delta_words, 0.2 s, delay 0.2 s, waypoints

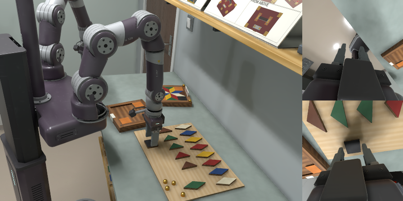R 47 716 968, 0 100 0, 34 0 -94, 58. L -318 597 1452, 1 100 1, 82 -1 -57, 42. Base. Camera 756, 3 48 88, 100 -6 0

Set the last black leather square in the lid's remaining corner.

R left 1 down 6 near 1 L right 0 tipaway 0 B500500500
